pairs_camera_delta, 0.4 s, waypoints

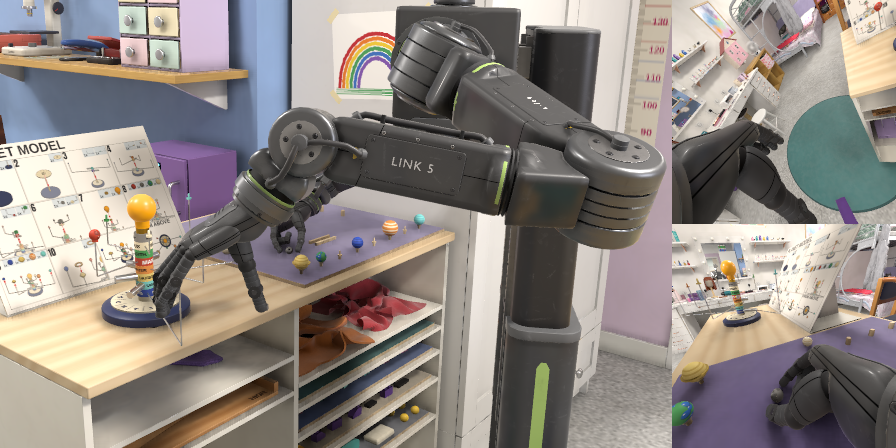R -100 51 1674, 12 86 -49, -98 3 -19, 15, tips 13 20 105, 13 59 105, 5 36 62, -9 33 56, -18 33 50. L -129 83 831, -2 96 27, 100 1 4, 81, tips 13 10 103, 18 -89 104, 3 -90 105, -11 -90 102, -24 -88 86. Base. Camera 525, 2 -96 -27

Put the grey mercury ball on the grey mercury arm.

R: position x=-1 y=+2 z=+1 rotation rx=-0.8 ry=+0.0 rz=+0.0 grip=-4 thumb thumb_x=+0 thumb_y=+4 thumb_z=+0 index index_x=+0 index_y=-3 index_z=+0 middle middle_x=+0 middle_y=+0 middle_z=+0 ring ring_x=+0 ring_y=+0 ring_z=+0 little little_x=+0 little_y=+0 little_z=+0 | base forward=+0 left=+0 turn_left=+0.0
